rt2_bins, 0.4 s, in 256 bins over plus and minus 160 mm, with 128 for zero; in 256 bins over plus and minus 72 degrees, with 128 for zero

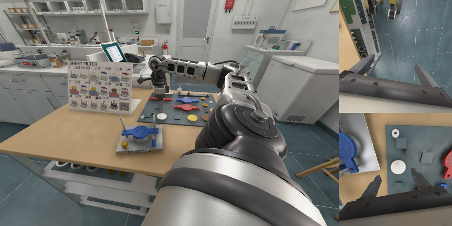R 358 -495 895, 0 1 -100, 59 -80 -1, 81. L 406 224 1171, 0 0 -100, 0 100 0, 110. Base. Head -62 36. Camera 81 -77 1212, 38 -71 -59, -88 -47 0

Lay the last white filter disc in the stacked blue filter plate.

0 127 122 105 128 128 129 67 128 128 128 128 128 128 0 128 128 128 128 128
